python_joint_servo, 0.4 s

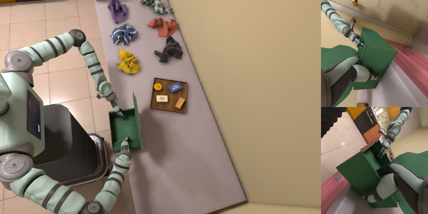R joints 78 62 -111 104 -7 6 59, 441 -152 39, 26 12 -96, 10 98 16, 59, tips 13 10 105, 17 87 105, 3 76 105. L joints 71 52 -102 107 5 -19 48, 449 80 26, 48 -7 -88, -7 99 -12, 3, tips 9 -46 102, 17 -60 104, 4 -63 105. Torso joints 321. Base. Camera 446 -418 1180, 19 37 -91, 96 -25 10
right.servo_j([1.365, 1.085, -1.940, 1.813, -0.116, 0.108, 1.028])
right.gripper.move(0.059)
right.move_thumb(0.013, 0.010, 0.105)
right.move_index(0.017, 0.087, 0.105)
right.move_middle(0.003, 0.076, 0.105)
left.servo_j([1.241, 0.914, -1.788, 1.865, 0.095, -0.331, 0.833])
left.gripper.move(0.003)
left.move_thumb(0.009, -0.046, 0.102)
left.move_index(0.017, -0.060, 0.104)
left.move_middle(0.004, -0.063, 0.105)
torso.move(0.321)
base.move(0.000, 0.000, 0.000)

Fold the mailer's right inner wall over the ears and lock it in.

right.servo_j([1.372, 1.093, -1.969, 1.904, -0.125, -0.122, 1.036])
right.gripper.move(0.055)
right.move_thumb(0.013, 0.014, 0.105)
right.move_middle(0.003, 0.077, 0.106)
left.servo_j([1.234, 0.906, -1.789, 1.857, 0.089, -0.338, 0.830])
left.gripper.move(0.000)
left.move_thumb(0.018, -0.075, 0.083)
left.move_index(0.017, -0.042, 0.098)
left.move_middle(0.004, -0.054, 0.102)
